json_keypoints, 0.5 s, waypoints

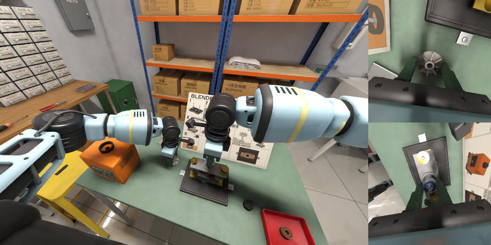R 455 -24 960, 0 0 -100, 100 -10 0, 31. L 520 141 814, -1 0 -100, -100 10 1, 55. Base. Head 12 40. Camera 188 17 1342, 75 15 -64, 20 -98 0
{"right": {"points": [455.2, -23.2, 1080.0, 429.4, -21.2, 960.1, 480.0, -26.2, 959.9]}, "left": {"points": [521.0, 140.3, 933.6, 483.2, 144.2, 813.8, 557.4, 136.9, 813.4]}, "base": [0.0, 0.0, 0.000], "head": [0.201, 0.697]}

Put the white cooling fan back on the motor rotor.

{"right": {"points": [459.8, -23.9, 1063.2, 444.5, -23.0, 943.8, 464.4, -24.9, 942.9]}, "left": {"points": [520.6, 139.4, 933.5, 487.8, 143.4, 813.6, 552.3, 137.3, 813.3]}, "base": [-0.5, -0.4, 0.000]}
